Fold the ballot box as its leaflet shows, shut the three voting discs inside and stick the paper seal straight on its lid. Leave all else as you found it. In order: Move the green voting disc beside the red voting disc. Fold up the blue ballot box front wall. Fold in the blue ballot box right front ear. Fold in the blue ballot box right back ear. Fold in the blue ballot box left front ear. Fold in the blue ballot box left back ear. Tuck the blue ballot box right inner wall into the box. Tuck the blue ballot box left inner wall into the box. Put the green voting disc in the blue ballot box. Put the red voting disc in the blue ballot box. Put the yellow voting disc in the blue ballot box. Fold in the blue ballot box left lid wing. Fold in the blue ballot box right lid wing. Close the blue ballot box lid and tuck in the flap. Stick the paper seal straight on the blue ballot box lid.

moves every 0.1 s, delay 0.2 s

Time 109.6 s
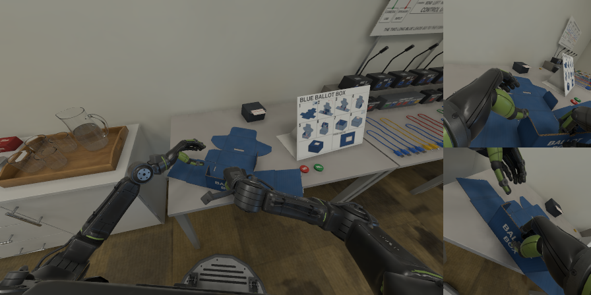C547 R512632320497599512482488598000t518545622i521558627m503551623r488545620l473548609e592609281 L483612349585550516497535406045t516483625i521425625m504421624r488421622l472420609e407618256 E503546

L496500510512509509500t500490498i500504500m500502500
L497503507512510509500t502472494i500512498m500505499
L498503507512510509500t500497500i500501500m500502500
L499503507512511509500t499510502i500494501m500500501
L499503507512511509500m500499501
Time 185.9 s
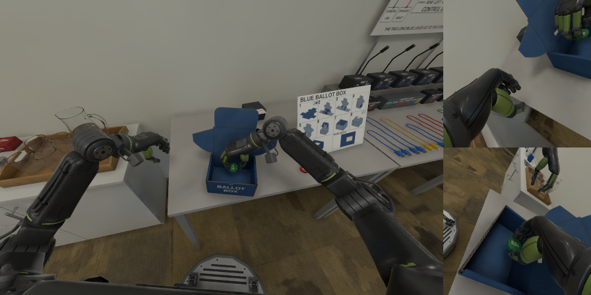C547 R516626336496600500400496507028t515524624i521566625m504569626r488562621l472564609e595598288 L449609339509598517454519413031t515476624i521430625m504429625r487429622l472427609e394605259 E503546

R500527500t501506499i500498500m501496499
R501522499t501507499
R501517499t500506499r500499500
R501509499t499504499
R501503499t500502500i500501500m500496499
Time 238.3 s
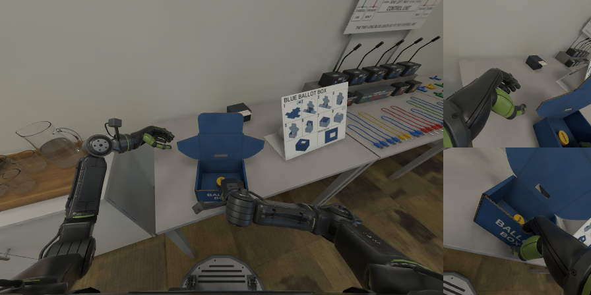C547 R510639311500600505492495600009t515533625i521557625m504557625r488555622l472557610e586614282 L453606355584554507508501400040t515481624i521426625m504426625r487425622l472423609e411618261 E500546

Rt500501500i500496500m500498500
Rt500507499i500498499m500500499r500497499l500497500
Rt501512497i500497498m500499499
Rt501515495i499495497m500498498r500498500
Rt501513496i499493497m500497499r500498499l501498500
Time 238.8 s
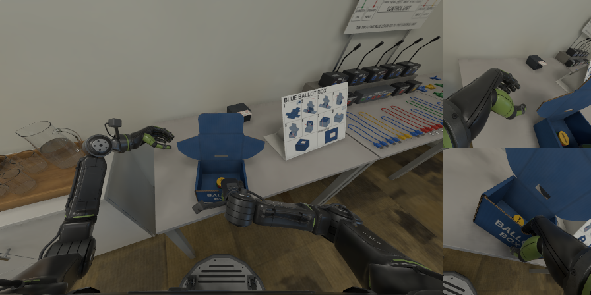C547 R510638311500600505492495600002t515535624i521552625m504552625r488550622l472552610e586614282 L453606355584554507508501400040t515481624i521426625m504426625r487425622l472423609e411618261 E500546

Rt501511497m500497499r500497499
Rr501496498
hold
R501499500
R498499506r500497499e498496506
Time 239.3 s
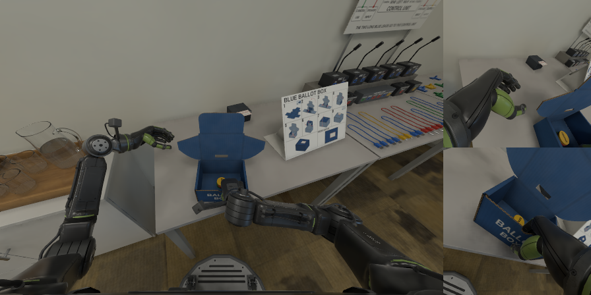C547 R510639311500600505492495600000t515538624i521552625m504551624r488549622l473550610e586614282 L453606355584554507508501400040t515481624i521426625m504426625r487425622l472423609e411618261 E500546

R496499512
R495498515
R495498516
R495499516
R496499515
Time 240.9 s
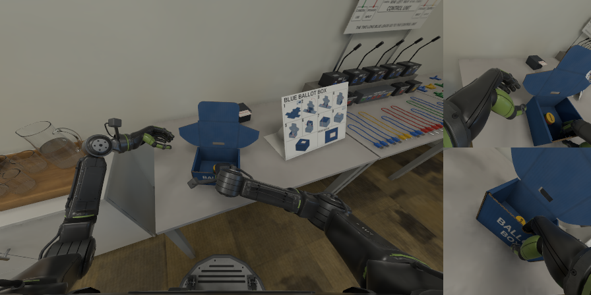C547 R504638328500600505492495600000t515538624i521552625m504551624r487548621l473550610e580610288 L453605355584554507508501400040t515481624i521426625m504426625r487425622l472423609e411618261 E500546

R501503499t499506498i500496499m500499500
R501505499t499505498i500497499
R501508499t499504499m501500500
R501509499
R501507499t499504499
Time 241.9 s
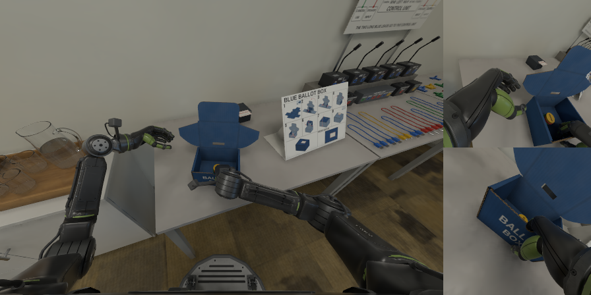C547 R504641329500600505493495600000t514537624i521552625m504551624r487548622l473550610e580611287 L453605355584554507508501400040t515481624i521426625m504426625r487425622l472423609e411618261 E500546

R502506499
R502507499
R501508498
R501509498t500504499i500499501
R501510498
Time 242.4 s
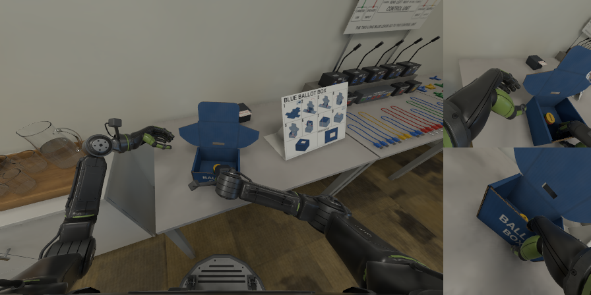C547 R504642329500600506493494600000t514536624i521551624m504551624r487547621l473550610e580612287 L453605355584554508508501400040t515481624i521426625m504426625r487425622l472423609e411618261 E500546

R502511498
hold
hold
Rt502515495i500495497m501498499r500499499
Rt504528487i499488493m501494497r501498499
Rt506540478i498481489m501491495r501496498
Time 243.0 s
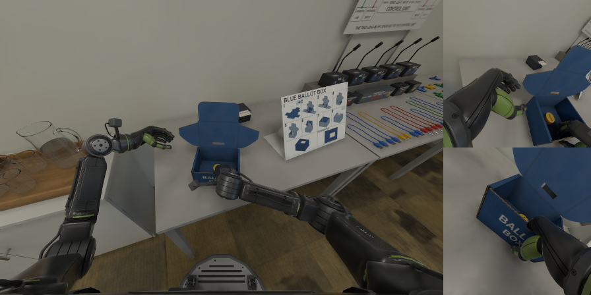C547 R504642330499600507493493600000t514535624i521550625m504551624r487547621l473550610e581612287 L453605355584554508508501400040t515481624i521426625m504426625r487425622l472423609e411618261 E500546

hold
Rt506539478
Rm500492496r501496498
hold
L500501510500502500500
L500502528501506500500
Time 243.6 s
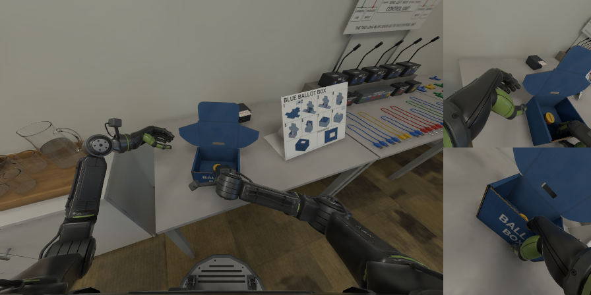C547 R504642329499600507493493600000t515538623i521550624m503548623r488546621l473550610e581612287 L453605355584554508508501400040t515481624i521426625m504426625r487425622l472423609e411618261 E500546

L504503536501507500500t500495500i500505500m500505500r500505500l500505500
R501511498 L509503530500506500500
L516502517500504500500i500505500m500505500r500505500l500505500
L521500506t500496500i500505500m500505500r500505500l500505500
L523500499m500504500r500505500
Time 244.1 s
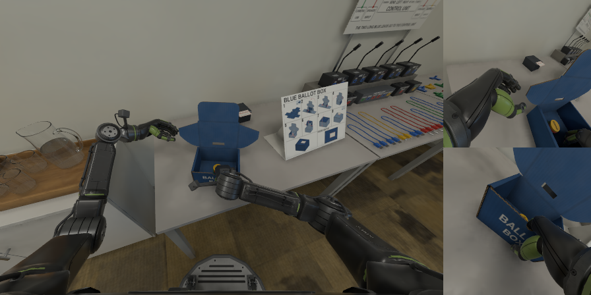C547 R504642329499600507493493600000t515537623i521550624m502548623r488546621l473550610e581612287 L455607367584554499498502400032t515477624i521430625m504430625r487429622l472428609e414613273 E500546

L524500498t500497500
L519499499t500499500
L510499499t500494499i500504499m500502500
Lt500498500i500502500m500501500
Lt500493498i500504499m500502499
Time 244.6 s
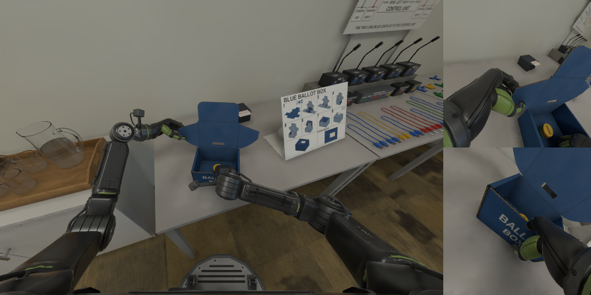C547 R504642329499600507493493600000t515537623i521550624m502548623r488546621l473550610e580612287 L466607368584554499498502400024t515473624i521435625m504434625r487434622l472432609e419614276 E500546

Lt500498500i501503500m500505500r500505500l500505500
Lt500498501i501504500m500504500
Lm500504501r500506500l500505500
Lt500498501i500503500m500504500r500506500l500505500
Lt500496500i500504500m500505500r500506500l500505500
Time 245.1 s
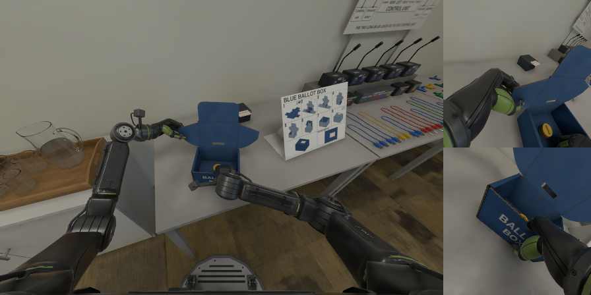C547 R504642329499600507493493600000t515537623i521550624m502548623r488546621l473550610e580612287 L466607368584554499498502400014t515468624i521440625m504439625r487439622l472436609e419614275 E500546

Lt500495500m500505500r500506500l501505500
Lt500495500i500504500m500505500r501506500l501505500
Lt500495500i500504500m500505500l500505500
Lt500495500i500504500m500504500l500504500
Lt500496499i499501500m500500499r500503500l500505500
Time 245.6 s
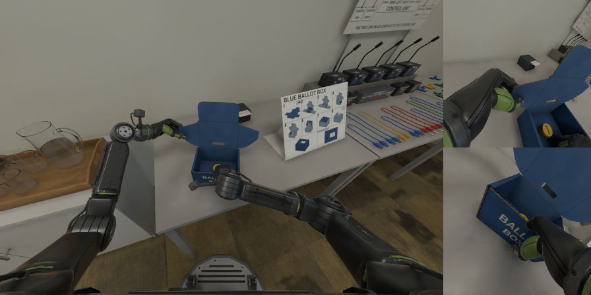C547 R504642329499600507493493600000t515537623i521550624m502548623r488546621l473550610e580612287 L466607367584554499498502400002t515463625i521446625m504447625r488449622l473445609e419614275 E500546

Lt501490496i499504498m500501498
Lt501484494i499507497m500503498
Lt502483493i499508496m500505498
Li499509496l500501500
Lm501506498r500501499
Lt501485494i500510496
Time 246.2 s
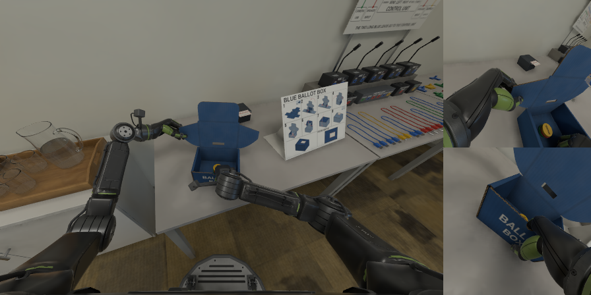C547 R504642329499600507493493600000t515537623i521550624m502548623r488546621l473550610e580612287 L466607367584554499498502400000t515460624i521446625m504447625r488451622l472450609e419614275 E500546

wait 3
L499500501
hold
hold
L500499501
hold
hold
L500499498496494502500e502503497
L501498495492488503500
L502497494491485504500
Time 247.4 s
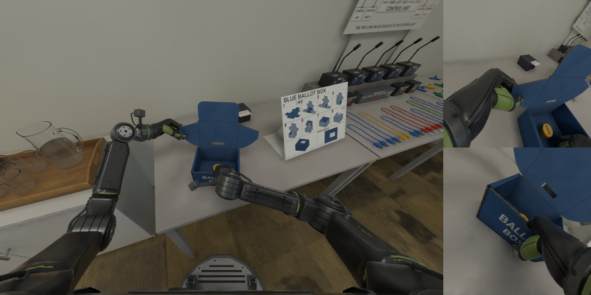C547 R504642329499600507493493600000t515537623i521550624m502548623r488546621l473550610e580612287 L466607368584554500499502400000t516460624i521447625m505448626r488452621l472450609e419615275 E500546

L503497495491485504500
L504496495491486504500i499508497m500507496
L506495495492486504500
L508495493494485505500
L510495490497485506500
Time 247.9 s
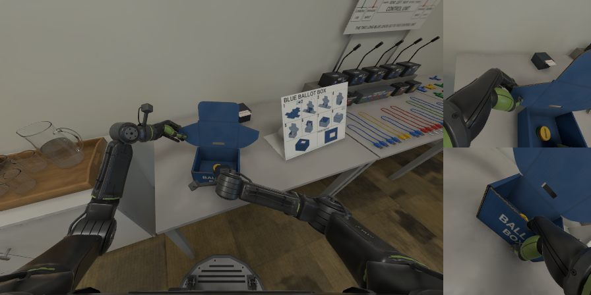C547 R504642329499600507493493600000t515537623i521550624m502548623r488546621l473550610e581612287 L466606365578561512526486404000t514460624i521448625m504446626r487451622l472450609e420616274 E500546

L512495489499484506500
L513495489500484506500t503485495r500502499
L514495489501484506500
L515496490501484506500
L516496491500484506500
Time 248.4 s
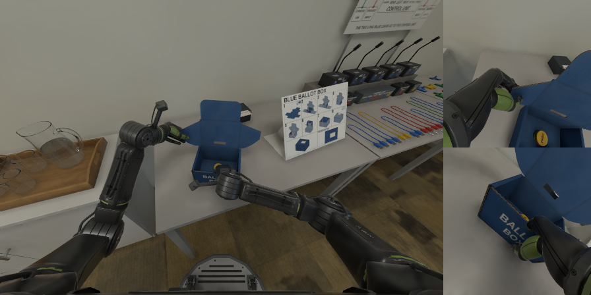C547 R504642330499600507493493600000t515538623i521550624m502548623r488546621l473550610e581612287 L469604362566569530552486416000t514460624i521447625m504446626r487451622l472450609e424618274 E500546

L516496492500484506500
L517497494500485506500e522497512
L518497494501485506500t502489496i500507497m500505497r500500501e517494514
L517496493503488505500t500496499i500503499m500501499r500500501e514495510
L516495493505492503500t499501500i500499500m500498501r500499500l500499500e513499505
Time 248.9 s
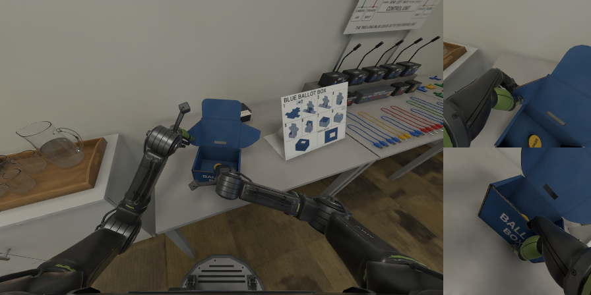C547 R504642330499600507493493600000t515538623i521550624m502548623r488546621l473550610e580612287 L475603358546575548576494436000t515460624i521446625m504448625r487453621l472450609e435619278 E500546

L515495494504494502500t499503500i500498500m500496501r500497499l500496500
L516496495503494502500t499505500i500496500m500494501r500494499l499495500
L516498497502494502500t500515499i500486499m500487499r499480501l500483501
L516500498501493503500t500513500i499486499m500486500r500482501l500484500
L516501500500493503500t500509500i499488498r500488500
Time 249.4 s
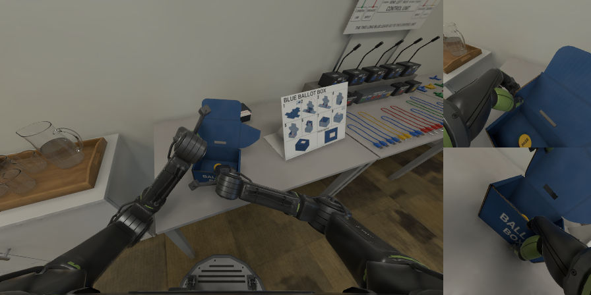C547 R504642330499600507493493600000t515538623i521550624m502548623r488546621l473550610e580612287 L482601355532573560587502451006t515463624i521441626m504445626r487450620l472447609e442618281 E500546

L515501500500493502500i500494498r501494500l501493499
L509500500500496501500i500498499
Li501501500
Li501503501
L500500500i501504501
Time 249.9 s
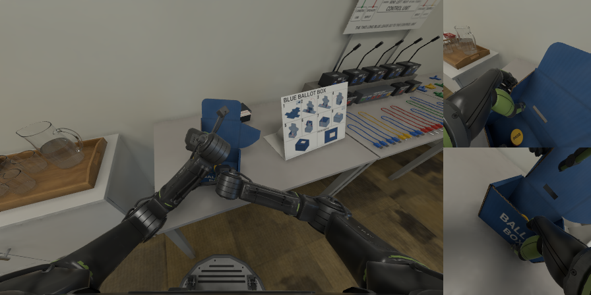C547 R504642330499600507493493600000t515538623i521550624m502548623r488546621l473550610e580612287 L488601355522574564592506461034t515476624i520424624m504430626r488431621l473429609e451616284 E500546

Li500504501
Li500505500
Li500505500
L499500500t500505500i500499500m500495500r500495500l500495500
L492501496502506499500
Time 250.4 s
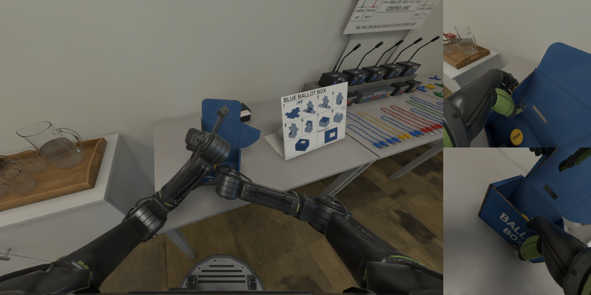C547 R504642330499600507493493600000t515538623i521550624m502548623r488546621l473550610e580612287 L489601355522574564592506461032t515476624i521427625m504430626r488430622l473429609e451616284 E500546

L484502491504514497500i500497500
L477503491505518495500e453513476
L475504495505518495500l500499500e449508474
L474506500504518496500
L473506503504518496500
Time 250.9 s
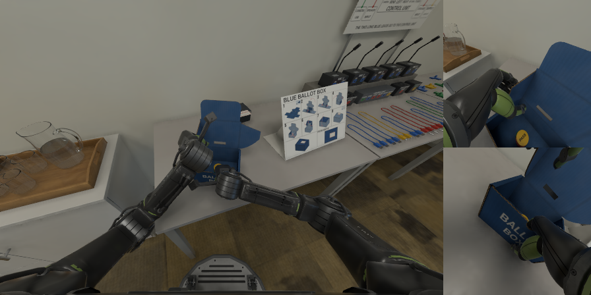C547 R504642330499600507493493600000t515538623i521550624m502548623r488546621l473550610e580612287 L482602352538568562583504444041t515481624i521425625m504426626r488425622l473424609e434621275 E500546

L472505500503517497500
L471503494503515497500
L470499485502511497500
L471496479501507498500e458484469
L482496484500504500500
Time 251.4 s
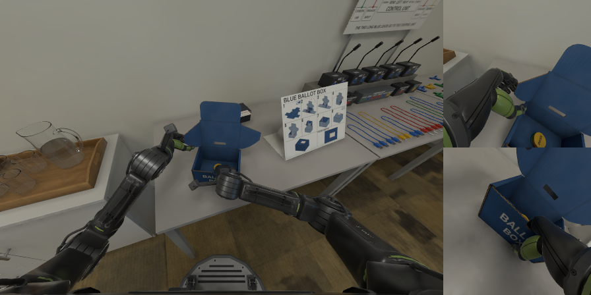C547 R504643330499600507493493600000t515538623i521550624m502548623r488546621l473550610e580612287 L470605351558562552564504423041t515481624i521425625m504425626r488425622l473423609e413619262 E500546

hold
L500500500
hold
R501500500500500500500t504532484i498484492m502494496r501497499
R501500499499500499500t501513496i499494498m501498499r500499500
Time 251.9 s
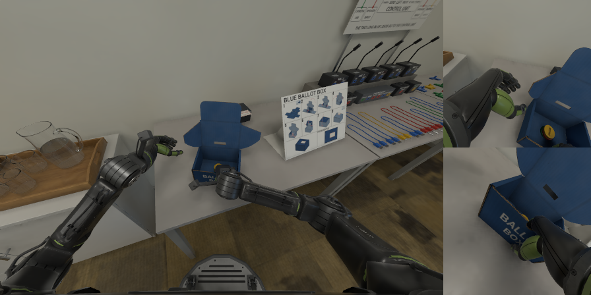C547 R504642330499600507493493600000t515538623i521550624m502548623r488546621l473550610e580612287 L462603345563561548558504419041t515481624i521425625m504425626r488425622l473423609e401614253 E500546

R501501498499499499500t500499500i500501500m500501500r500501500l500501500 L501499500
R501501496t500497500i500503500m499503500r500503500l500503500
Rt500495500i500505500m499504500r500505500l499505500
Rt500485500i500516501m498520502r499521500l500521500
Rt500489500i500519500m500518501r500519500
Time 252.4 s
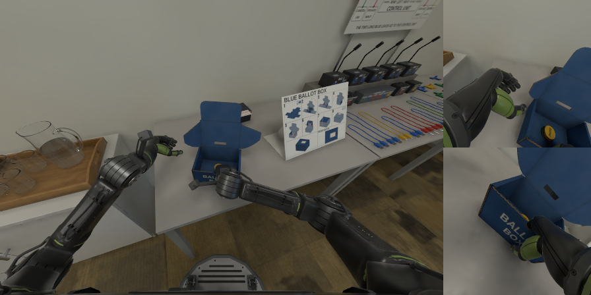C547 R504642329499600506492494600001t516535624i521553624m502551624r488548621l473551610e581612287 L462604345563561548559504419041t515481624i521425625m504425626r488425622l473423609e402614253 E500546

R501501499t500493500i500520500m501512500r499514500
Ri499514499m502508500r500506500
R501499499i500504501m503505501 Lt500497500i500503500m500503500r500502500l500502500
R501486497502505499500i500496501m502502501r501502500 L502501494500504505500t500495500i500502500m500502500
R500470496504510499500t499501501i500493501m501499501 L504503489500508511500t500498500i500502500m500502500l500502500
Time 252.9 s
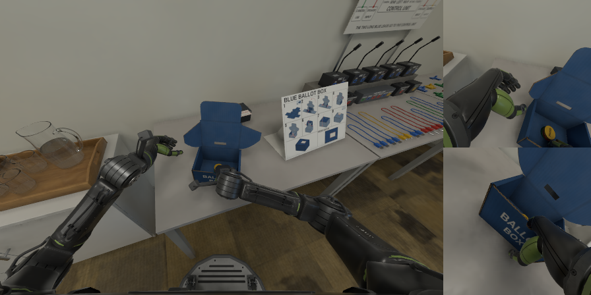C547 R504642329500600505492495600033t515524624i521575624m502568624r487568621l473571610e581612287 L462604345563561548559504419041t515481624i521425625m504425626r488425622l473423609e402614253 E500546

R499461494508506500500 L505504487499510514500i500501500
R501462493511500500500t500494500i500504500m500505500r500507500l500507500e498490510 L505504487499511514500
R506466495513495500500t500481500i500518500m500518500r500515501l500518499 L506504487499511514500
R513470498513492501500t500471500i500526500m500527500r500524501l499524497 L506504487499510514500
R525477503511491506500i500521500r500521500l500518496 L506504487499510514500
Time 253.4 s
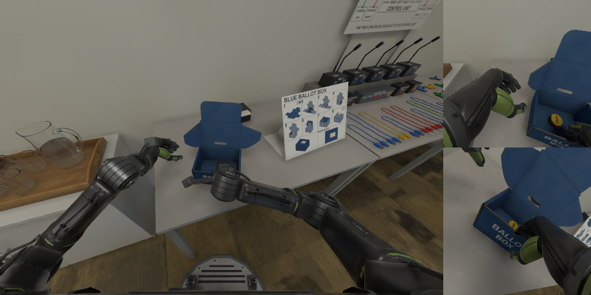C547 R505626327501598518499482598037t515521625i521573625m504573626r488573621l473576610e579608291 L464607339555574538543513411035t515478624i521428625m504428626r488427622l472425609e396608254 E500546

R536483509508490512500i500512499m500512499r500515499 L506505487499511514500
R546488514506489514500l500504498e579479464 L508504488500511514500
R551491517506488515500i500502500e580468455 L509504489500511514500
R553493519506489515500e573462448 L513504490499511514500
R554494519505489515500 L518504492499510514500
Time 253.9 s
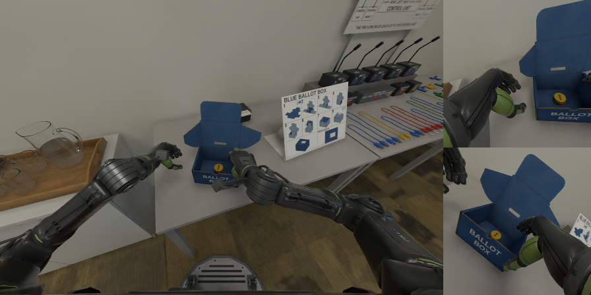C547 R521617333480592533486464592089t515494625i521599625m504599625r488599622l472598606e612599277 L467610332541587528520521404035t515478624i521428625m504428626r488427622l472425609e393604257 E500546

R554493520506489515500 L524503496499510514500
R553493520506489515500 L529503499499510514500
R548493521506489515500 L532503501499510514500
R540490521506489516500 L534503501499511513500
R525486521506489516500 L535503501499511513500e533498534
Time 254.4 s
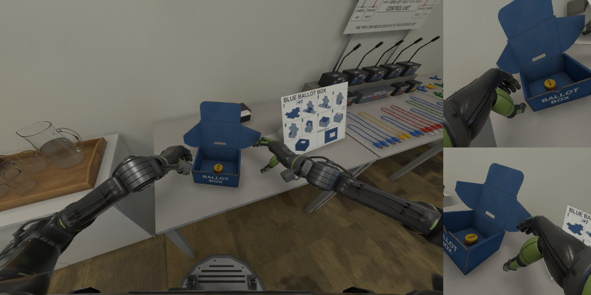C547 R547614344450580534479451585090t515494625i521599625m504599625r488599622l472599605e634578256 L478613330521596520496521402035t515478624i521428625m504428626r488427622l472425609e404606272 E500546

R509483521507489515500 L533503501499510513500e532495532
R490481520506489514500 L520502500500506509500
R476479520506489514500 L507500499
R466476520506489515500
R463475520506489515500
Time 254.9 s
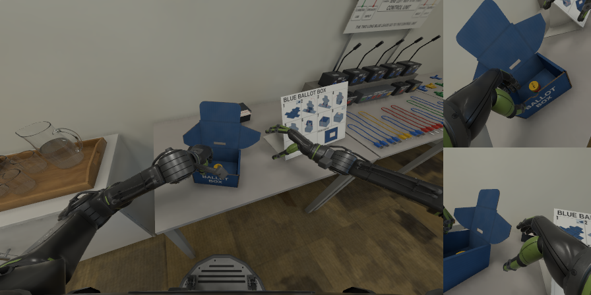C547 R552605355424558528478437574090t515494625i521599625m504599625r488599622l472599605e631572266 L492615330503599517477517404035t515478624i521428625m504428626r488427622l472425609e416605284 E500546

R462476520506489514500
R464477519506490513500 L499499499
R476484512504494509500
R490493504
R499498499
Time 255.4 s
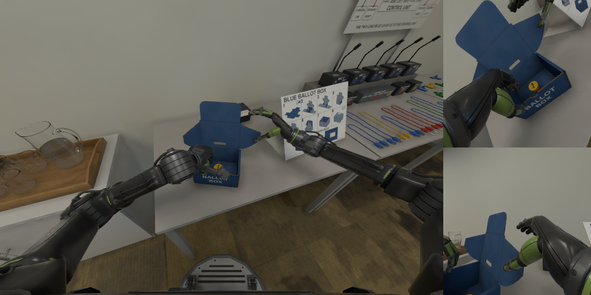C547 R534593365408536516482425564090t515494625i521599625m504599625r488599622l472599605e620578281 L492615330504599517477517404035t515478624i521428625m504428626r488427622l472425609e417605284 E500546

R500499498500500500500
hold
hold
hold
hold
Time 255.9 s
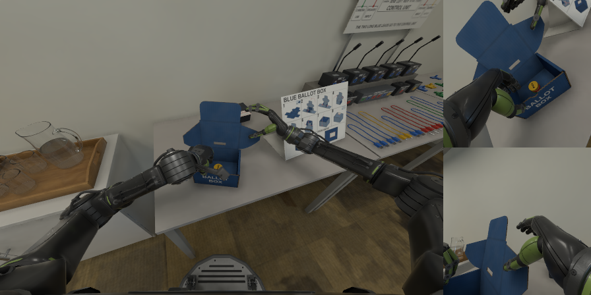C547 R532592366407533515484424563090t515494625i521599625m504599625r488599622l472599605e618579283 L492614330504599517477517404035t515478624i521428625m504428626r488427622l472425609e416605284 E500546

R498499498
L499499498
R498499499
hold
hold
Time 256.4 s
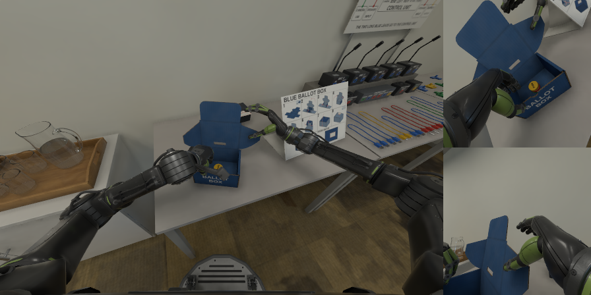C547 R531592366407533515484424563090t515494625i521599625m504599625r488599622l472599605e618579283 L492615330504599517477517404035t515478624i521428625m504428626r488427622l472425609e416605284 E500546

hold
L502512499494497501500t500498500i500501500m500501500r500503500l500503500
L504524499490494502500t501493499i500503499m500502499r500506500l500506500
L504529499491494502500t500495500i500505500m500505500r500505500
L502527499495497501500t500496500m500505500r500505500l500505500
L500526499t500497500m500504500r500505500l500505500
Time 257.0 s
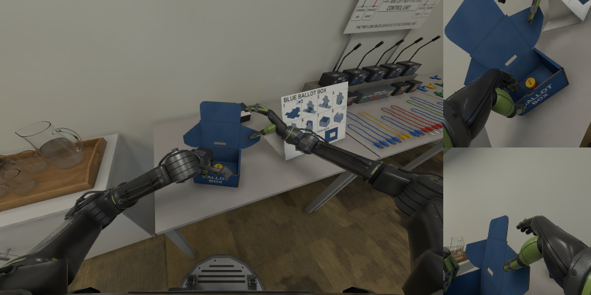C547 R531592366407533515484424563090t515494625i521599625m504599625r488599622l472599605e618579283 L493621330501600508482508402030t515475624i521430625m504429625r488431622l472429609e420608284 E500546

L498526499t500496500i500504500m500505500
L498525499t500499500i500502500m500502500
L499524499t500496499i500503499
L500514499t500498500i500503500m500502500
L499504499t500496499
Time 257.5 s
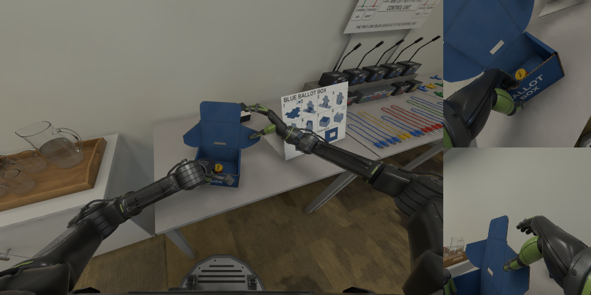C547 R531592366407533515484424563090t515494625i521599625m504599625r488599622l472599605e618579283 L493635330501600504483505402020t515470624i521435625m504436625r488437622l472435609e419611279 E500546

Lt500492498i500504499m500503499
Lt499500500i500500499m500501500r500505500l500505500
Lt500497500i500502500m500501500
Lt500501501i500501501m500504500r500505500l500505500
Lt500499501m500505500r500505500l500505500
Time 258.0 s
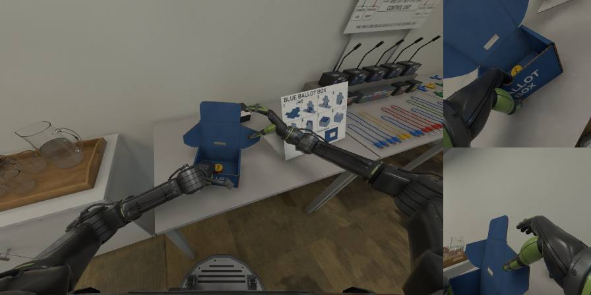C547 R531592366407533515484424563090t515494625i521599625m504599625r488599622l472599605e618579283 L493638329501600505483505402010t515464623i521440624m504438625r488438622l472436609e419613277 E500546

Lt500499501i500504500m500505500r500505500l500505500
Lt500497500i500504500m500505500r500505500l500505500
Lt500496500i500504500m500505500r500504500l501504500
Lt500496500i500504500m500505500
Lt500501500i500504500
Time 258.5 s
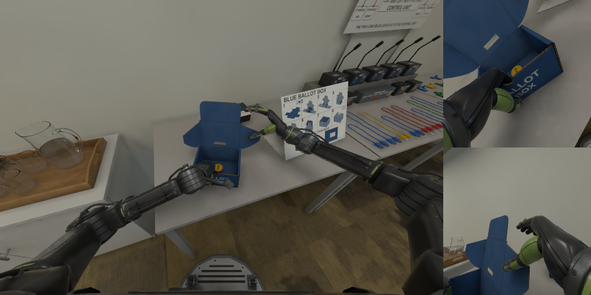C547 R531592366407533515484424563090t515494625i521599625m504599625r488599622l472599605e618579283 L493638329501600505483505402005t515464624i521443625m504444625r488446622l472445609e419613277 E500546

Li500505500m500500499
Lt500495498i500501499m500501499l500503500
Lt501488497i500502498m500502499r500502499
Lt501483494i499504497m500504498
Lt501485495i499506498
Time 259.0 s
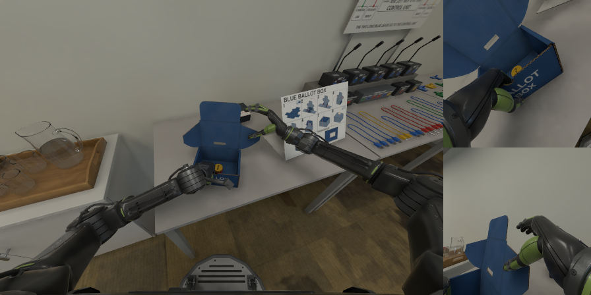C547 R531592366407533515484424563090t515494625i521599625m504599625r488599622l472599605e618579283 L493638329501600505483505402000t515463624i521447625m504448625r488449622l473449609e419613277 E500546

Lt501487496m500505498r500502499
Li500507497
hold
hold
L500499498500497500500
L501499496500494500500
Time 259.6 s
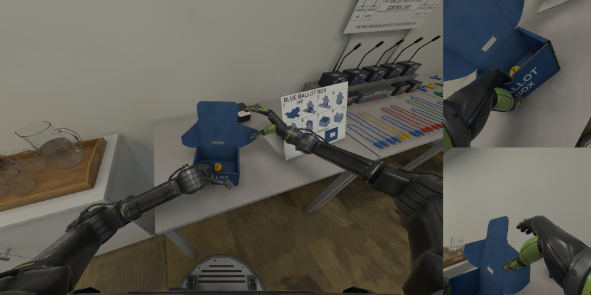C547 R531592366407533515484424563090t515494625i521599625m504599625r488599622l472599605e618579283 L493638329501600505483505402000t515460624i521446625m503448625r487449621l473450609e419613277 E500546

L502499496500493500500e507502503
L501499496500494500500
L501499496500494500500
L501499496500494500500
L500499498500496500500
